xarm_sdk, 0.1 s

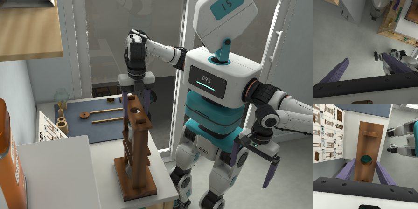R 509 -65 388, 1 0 -100, -90 44 -1, 71. L 329 369 267, 0 0 -100, 0 -100 0, 128. Base. Camera 1129 647 1042, -60 -58 -54, -72 69 5
right.set_servo_cartesian([508.8, -65.0, 388.4, -179.7, 0.1, -115.9])
right.set_gripper_position(475)
left.set_servo_cartesian([329.1, 369.3, 267.1, 180.0, 0.0, 0.0])
left.set_gripper_position(850)
base.move(0.0, 0.0, 0.0)

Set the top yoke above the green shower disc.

right.set_servo_cartesian([508.8, -65.0, 380.6, -179.7, 0.0, -115.7])
right.set_gripper_position(409)
left.set_servo_cartesian([329.2, 369.3, 266.9, 180.0, 0.0, 0.0])
